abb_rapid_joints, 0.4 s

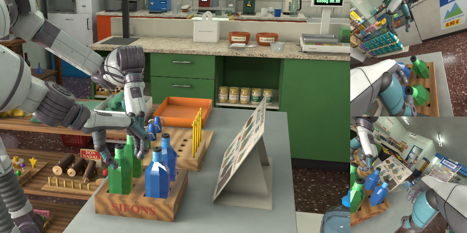R joints 41 105 -64 129 2 -9 83, 481 -446 255, 30 10 -95, 89 32 32, 49, tips 22 23 153, 30 93 154, 6 93 154. L joints 60 20 -64 114 54 -86 6, 489 -134 205, -6 19 -98, -30 93 19, 22, tips 24 -29 134, 25 -87 136, 9 -55 89. Torso joints 553. Camera 538 -1571 743, 6 95 -32, 100 -6 1
T_ROB_R: MoveAbsJ [41.4,105.0,-63.9,129.0,2.4,-9.4,83.1], vmax, fine, tool0;
T_ROB_R: g_MoveTo 49.4;
T_ROB_R: Set_thumb [21.5,23.2,153.0];
T_ROB_R: Set_index [29.7,93.3,154.4];
T_ROB_R: Set_middle [6.0,92.8,154.0];
T_ROB_L: MoveAbsJ [59.7,19.7,-63.9,114.2,54.0,-86.4,6.1], vmax, fine, tool0;
T_ROB_L: g_MoveTo 21.7;
T_ROB_L: Set_thumb [24.3,-28.7,133.5];
T_ROB_L: Set_index [25.4,-86.7,135.8];
T_ROB_L: Set_middle [8.9,-54.9,88.6];
Set_torso [553.5];

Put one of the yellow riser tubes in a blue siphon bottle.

T_ROB_R: g_MoveTo 49.7;
T_ROB_R: Set_thumb [21.6,23.1,152.9];
T_ROB_R: Set_index [29.7,93.4,154.1];
T_ROB_R: Set_middle [6.0,92.6,154.2];
T_ROB_L: MoveAbsJ [61.1,19.3,-62.9,115.0,55.6,-88.2,7.0], vmax, fine, tool0;
T_ROB_L: g_MoveTo 21.3;
T_ROB_L: Set_thumb [24.3,-28.1,133.6];
T_ROB_L: Set_index [25.4,-87.0,135.7];
T_ROB_L: Set_middle [8.9,-54.6,92.9];
